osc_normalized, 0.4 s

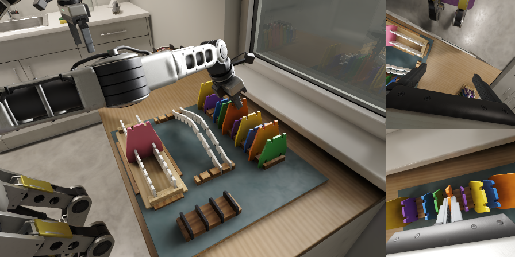R 684 -312 120, 43 -10 -90, -22 -98 0, 5. L 391 103 294, 0 0 -100, 0 100 0, 110. Base. Camera 179 -728 528, 48 63 -61, 77 -64 -5

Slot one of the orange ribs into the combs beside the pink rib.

[-0.040, 0.016, 0.297, 0.000, 0.000, 0.000, 1.00, 0.000, 0.000, 0.000, 0.000, 0.000, 0.000, -1.00, 0.000, 0.000, 0.000]
